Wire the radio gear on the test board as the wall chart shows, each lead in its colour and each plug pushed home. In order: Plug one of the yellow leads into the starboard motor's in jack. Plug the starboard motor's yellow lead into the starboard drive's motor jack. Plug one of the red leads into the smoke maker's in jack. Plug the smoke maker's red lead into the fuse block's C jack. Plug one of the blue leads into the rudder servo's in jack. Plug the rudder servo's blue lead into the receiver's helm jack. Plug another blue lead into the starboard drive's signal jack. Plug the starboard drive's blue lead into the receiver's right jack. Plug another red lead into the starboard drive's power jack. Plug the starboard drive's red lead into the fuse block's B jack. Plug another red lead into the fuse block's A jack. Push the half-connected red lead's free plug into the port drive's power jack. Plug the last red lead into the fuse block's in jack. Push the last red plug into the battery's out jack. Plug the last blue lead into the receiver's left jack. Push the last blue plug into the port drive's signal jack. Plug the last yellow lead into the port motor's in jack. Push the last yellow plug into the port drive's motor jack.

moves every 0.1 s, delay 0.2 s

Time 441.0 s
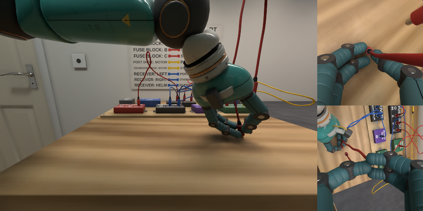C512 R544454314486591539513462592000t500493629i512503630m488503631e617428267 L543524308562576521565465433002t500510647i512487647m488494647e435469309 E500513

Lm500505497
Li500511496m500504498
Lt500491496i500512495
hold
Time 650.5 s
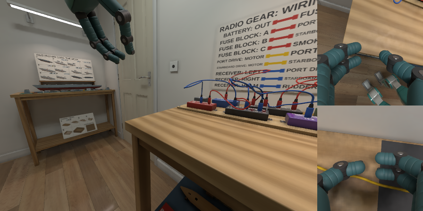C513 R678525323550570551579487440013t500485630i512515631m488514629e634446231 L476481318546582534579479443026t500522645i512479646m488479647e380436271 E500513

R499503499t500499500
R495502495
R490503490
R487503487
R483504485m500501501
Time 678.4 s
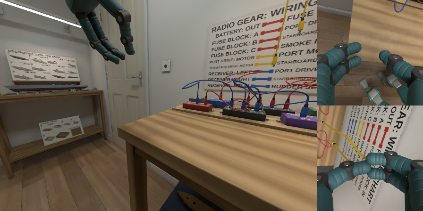C513 R616406350522582553521443579000t500492629i512503630m488503630e596416273 L481483313546582533579479442026t500522645i512479646m488479647e385438264 E500513

B513515478
B506507489
B502504494
B504508489
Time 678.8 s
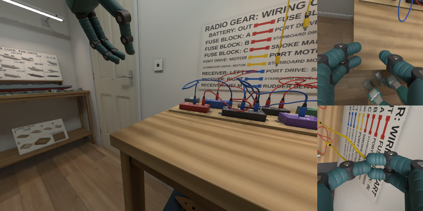C513 R612402352522582553520443580000t500492629i512503630m488503630e593411273 L478479314546582533579479442026t500522645i512479646m488479647e382433267 E500513

B509517479
B513525470
B516529465
B517530463
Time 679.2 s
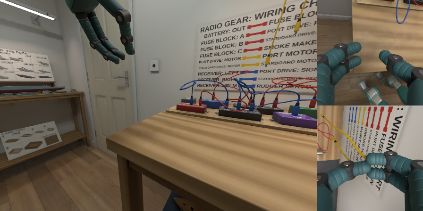C513 R615407351523582553522443579000t500492629i512503630m488503630e593417275 L479484316547582533578479441026t500522645i512479646m488479647e382439269 E500513

B516529464
B514525468
B511519476
B506511486
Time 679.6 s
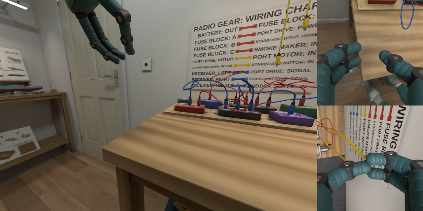C512 R609405356522582553520443580000t500492629i512503630m488503630e590414278 L475482318546582533579479442026t500522645i512479646m488479647e379436271 E500513

B502505494
B502505493
B504512486
B506520476
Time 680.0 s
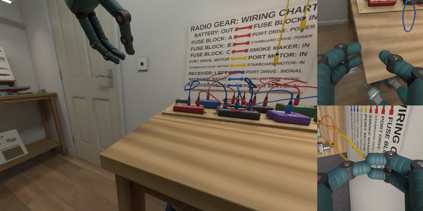C513 R613409353522582553521443580000t500492629i512503630m488503630e593418275 L478486316547582533578479442026t500522645i512479646m488479647e382440269 E500513

R495499502 B508526469
B510530465
B510531464
B510529466
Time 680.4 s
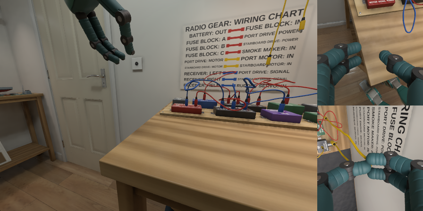C513 R617404352523582553521443579000t500492629i512503630m488503630e597414275 L482481316547582533578479441026t500522645i512479646m488479647e386436269 E500513

B508525471
B506519477
B504512485
B502505494
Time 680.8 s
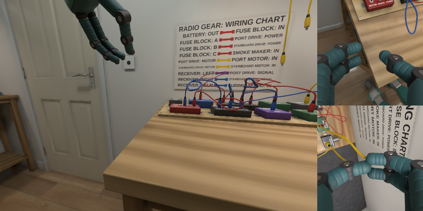C511 R611404353523582553521443579000t500492629i512503630m488503630e591414275 L476481316547582533578479441026t500522645i512479646m488479647e380435269 E500513

B501505495
B501511488
B502519478
B502526472
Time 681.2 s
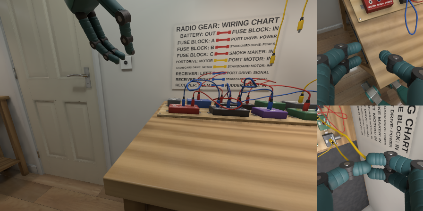C511 R611404353522582553521443579000t500492629i512503630m488503630e590414276 L476481316546582533578479442026t500522645i512479646m488479647e379435269 E500513

B503530468
B504532466
B504531466
B503527469
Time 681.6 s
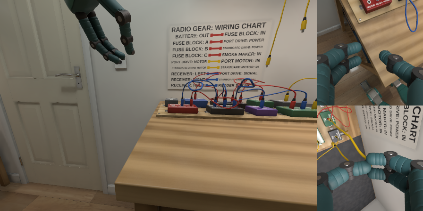C512 R613405353523582553521443579000t500492629i512503630m488503630e593415277 L478482317547582533578479441026t500522645i512479646m488479647e382437270 E500513

B503522475
B502516483
B501508491
hold
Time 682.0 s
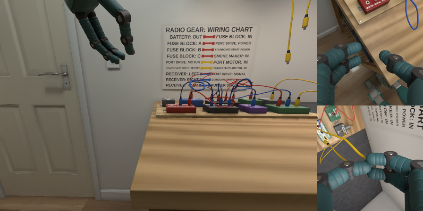C513 R611407351522582553521443579000t500492629i512503630m488503630e591417274 L476484315547582533578479441026t500522645i512479646m488479647e380439268 E500513

hold
hold
hold
hold
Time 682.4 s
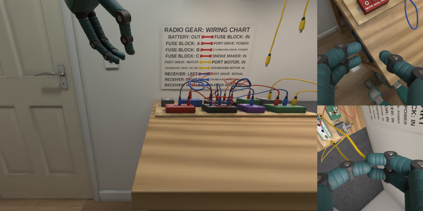C512 R612409351523582552523443579000t500492629i512503630m488503630e589418274 L476485317547582532577479440026t500522645i512479646m488479647e378440274 E500513

hold
hold
hold
hold
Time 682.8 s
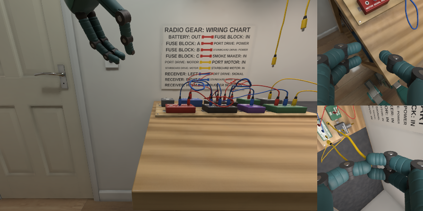C512 R612408351524582552523443579000t500492629i512503630m488503630e589418274 L476485317547582532577479440026t500522645i512479646m488479647e378440274 E500513

hold
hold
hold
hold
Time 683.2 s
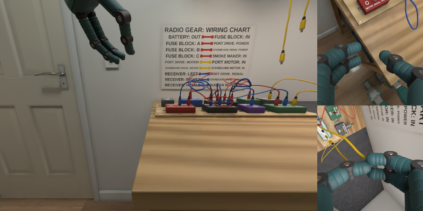C512 R611408351524582552522443579000t500492629i512503630m488503630e589418274 L476485317547582532577479440026t500522645i512479646m488479647e378440274 E500513

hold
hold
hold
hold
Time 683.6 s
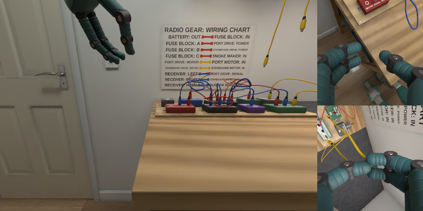C512 R611408351524582552522443579000t500492629i512503630m488503630e589418274 L476485317547582532577479440026t500522645i512479646m488479647e378440274 E500513

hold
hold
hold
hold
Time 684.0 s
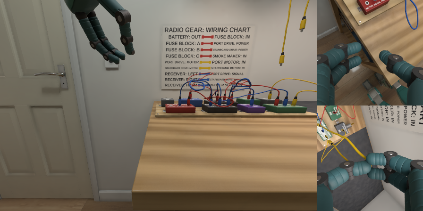C512 R611408351524582552522443579000t500492629i512503630m488503630e589418274 L476485317547582532577479440026t500522645i512479646m488479647e378440274 E500513

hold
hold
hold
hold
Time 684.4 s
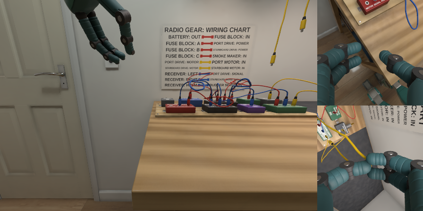C512 R611408351524582552522443579000t500492629i512503630m488503630e589418274 L476485317547582532577479440026t500522645i512479646m488479647e378440274 E500513

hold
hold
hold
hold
